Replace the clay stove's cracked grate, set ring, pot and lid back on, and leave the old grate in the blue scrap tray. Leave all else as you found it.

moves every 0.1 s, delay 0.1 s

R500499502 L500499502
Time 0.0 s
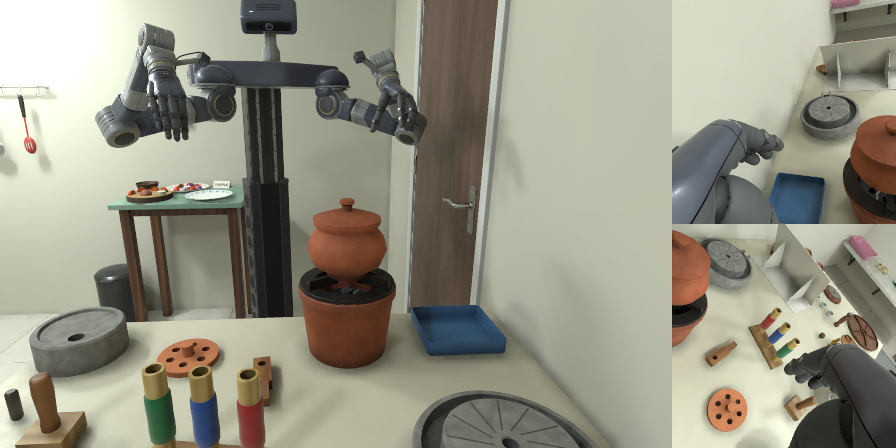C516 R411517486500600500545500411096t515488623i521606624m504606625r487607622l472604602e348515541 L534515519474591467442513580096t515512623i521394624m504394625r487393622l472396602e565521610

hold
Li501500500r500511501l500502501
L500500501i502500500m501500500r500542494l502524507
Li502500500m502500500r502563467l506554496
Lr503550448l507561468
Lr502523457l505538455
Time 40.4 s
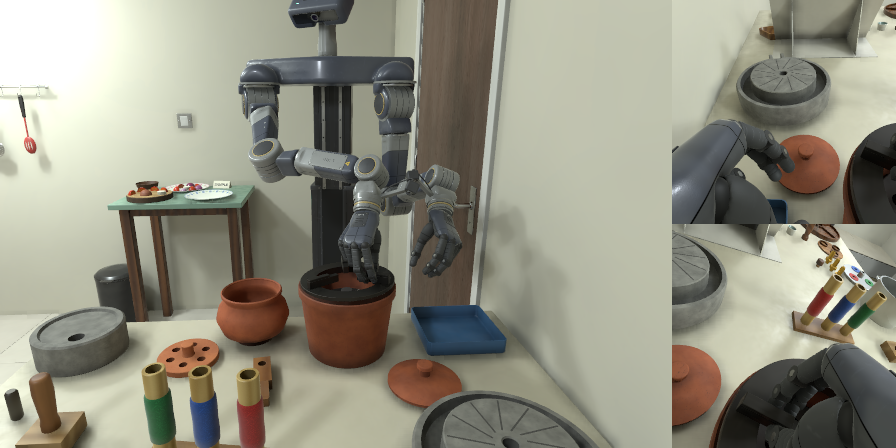C516 R519588450517598491453500412007t515535624i524556625m506557626r490542556l478542551e456536521 L548588462450584478461500592044t515483625i524424625m506424625r490460566l478461559e547575568

R489471506493500487500
R487469507493500487500
R485471509493500487500
R484473510493500486500
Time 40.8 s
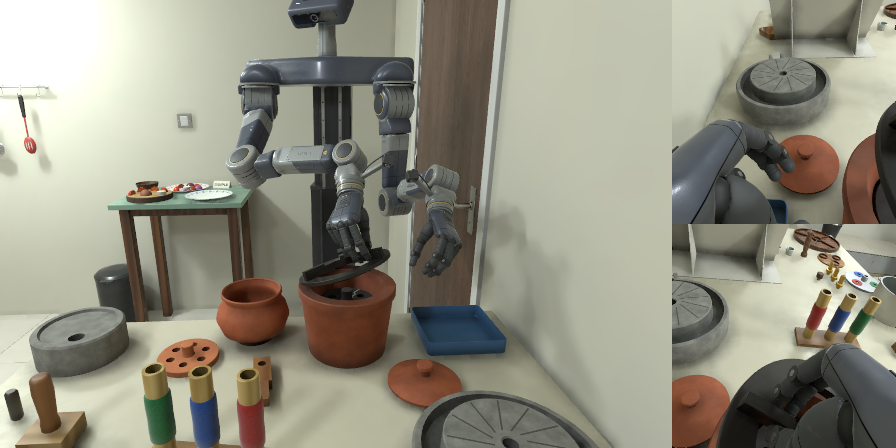C516 R515576452535592481453500412007t515535624i524556625m506557626r490542556l478542551e441541521 L548588462450584478461500592044t515483625i524424625m506424625r490460566l478461559e547576568

R483475510493500486500
R481477511493500487500
R480479512493500487500e472516520
R478481513493500487500e473517523
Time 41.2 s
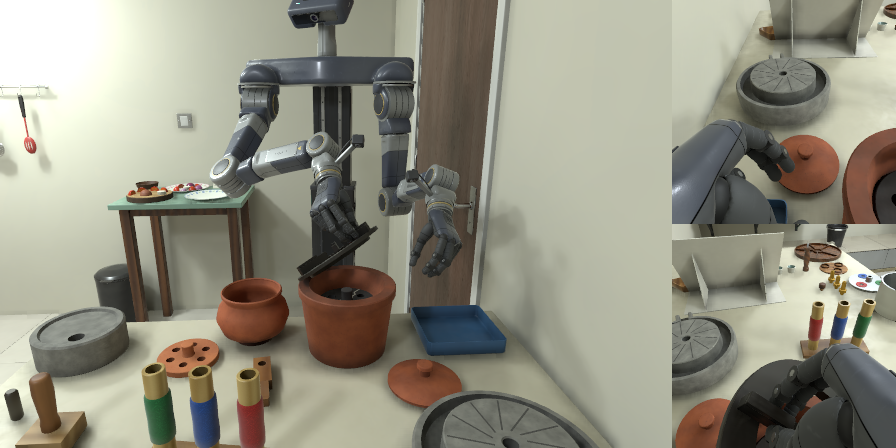C516 R508566456553580472453500412007t514535624i524556625m506557626r490542556l478542551e428548528 L548588462450584478461500592044t515483625i524424625m506424625r490460566l478461559e547576568

R477483514493500487500e475519528
R476485515493499487500
R475487514493500487500
R474489515493500488500
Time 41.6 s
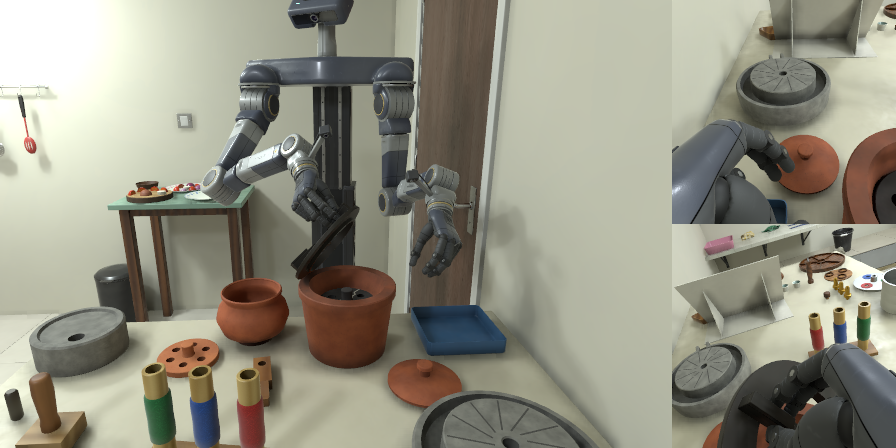C516 R499559460568564464453500412006t514535624i524556625m506557626r490542556l478542551e417557541 L548588462450584478461500592044t515483625i524424625m506424625r490460566l478461559e547576568

R474489515494500488500e489518542
R475485515494500489500e491513539
R481481512495500492500e493507525
R489478508497499496500t505524490m500486493r500501499
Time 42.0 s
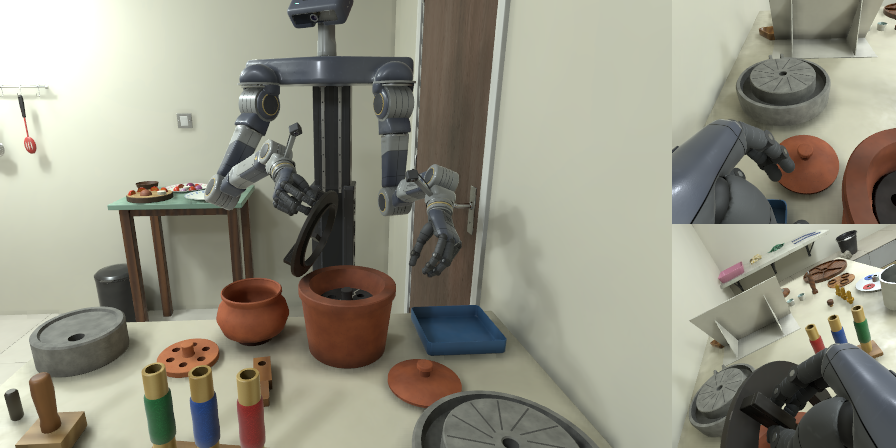C516 R488554466577548458453500412006t513535624i524556625m506557626r490542556l478542551e412566559 L548588462450584478461500592044t515483625i524424625m506424625r490460566l478461559e547575568

R496482505
R499490502500500500500
hold
hold
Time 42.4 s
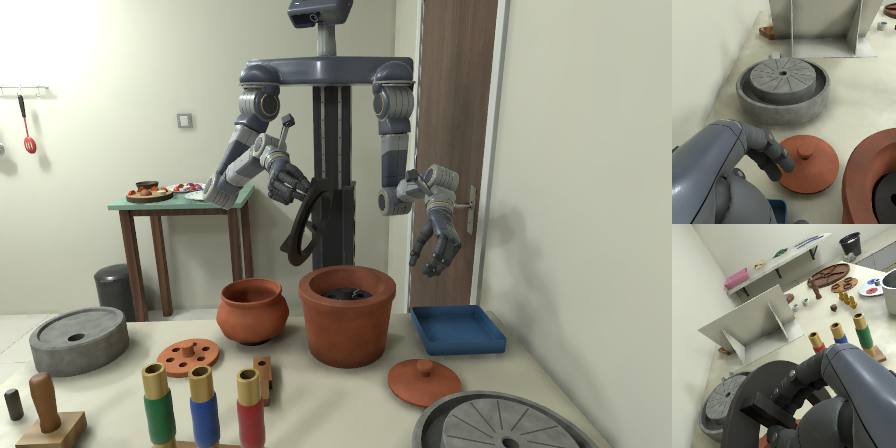C516 R487549467579545458453500412006t513535624i524556625m508557626r490543556l478542551e410565561 L548588462450584478461500592044t515483625i524424625m506424625r490460566l478461559e547575568

R499497502t506525490
R495498498500501500500 L493499501500498500500
R490499490500503500500 L483500500501496499500
R483502480500505500500 L470500499501493498500
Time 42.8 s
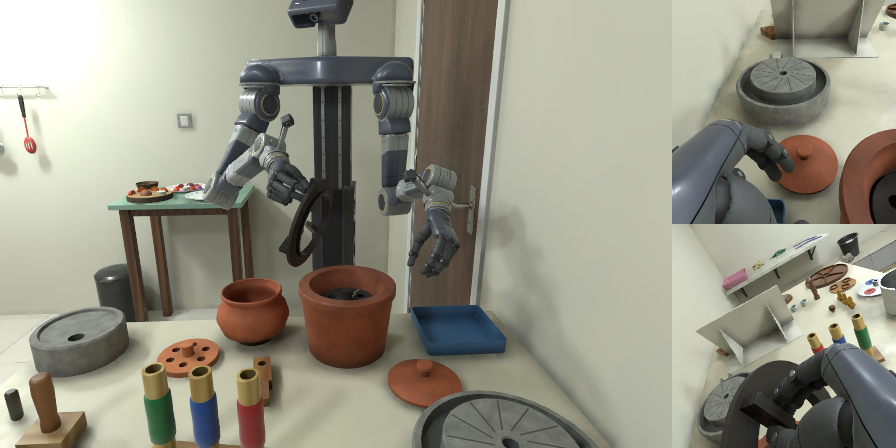C516 R485549465578546457452500412006t514535624i524556625m508557626r490543556l478542551e410565560 L546588461450584478459500591044t515483625i524424625m506424625r490460566l478461559e547575568

R477503471499506500500e494492488 L458499497501490497500
R473504465499508500500e493490485 L450499496502488497500
R471503463500509500500t507525490i497489496 L447499496502488497500
R472503464500509500500 L449499496502488497500
